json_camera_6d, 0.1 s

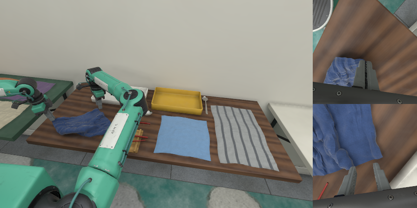R -354 7 1002, -9 81 58, -57 -52 64, 34. L -566 77 881, 13 74 65, -32 -59 74, 2. Base. Camera 698, 4 -78 -62
{"right": {"position": [-0.354, 0.007, 1.002], "rotation": [-0.818, 0.268, -0.509, -0.568, -0.519, 0.639], "gripper": 0.034}, "left": {"position": [-0.566, 0.077, 0.881], "rotation": [-0.938, 0.308, -0.159, -0.320, -0.592, 0.740], "gripper": 0.002}, "base": [0.000, 0.000, 0.000]}

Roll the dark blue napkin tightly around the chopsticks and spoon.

{"right": {"position": [-0.378, 0.012, 1.013], "rotation": [-0.765, 0.312, -0.563, -0.637, -0.494, 0.592], "gripper": 0.034}, "left": {"position": [-0.566, 0.077, 0.881], "rotation": [-0.938, 0.308, -0.159, -0.319, -0.592, 0.740], "gripper": 0.000}, "base": [0.000, 0.000, 0.000]}
